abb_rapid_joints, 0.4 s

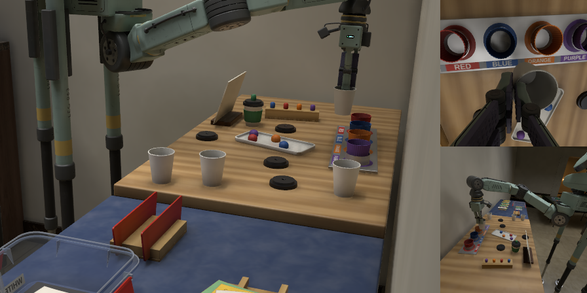R joints 29 112 -89 76 107 -101 48, 795 86 156, -1 -12 -99, 0 -99 12, 2. Torso joints 598. Base. Camera 917 -1405 445, -28 91 -30, 95 30 3
MoveAbsJ [28.8,111.8,-89.3,75.9,107.1,-101.2,47.6], vmax, fine, tool0;
g_MoveTo 1.6;
Set_torso [598.4];
Set_base [0.0,0.0,0.0];

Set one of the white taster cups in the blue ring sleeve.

MoveAbsJ [18.5,109.0,-93.0,62.6,103.5,-100.7,43.7], vmax, fine, tool0;
g_MoveTo 0.0;
Set_base [-0.1,0.0,0.0];
